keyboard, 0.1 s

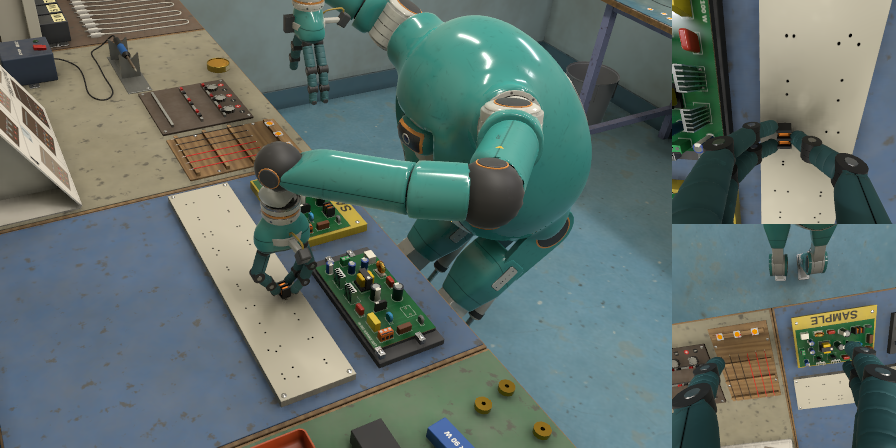R -26 627 1268, 0 100 0, 37 0 -93, 126, tips 0 -75 146, 12 74 147, -12 74 147. L -44 796 857, 4 100 2, -89 4 -46, 12, tips 0 15 146, 12 -15 147, -12 -13 147. Base. Camera 834, 3 61 79, 100 -5 0

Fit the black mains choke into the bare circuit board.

L> d4 r10 s1 x12
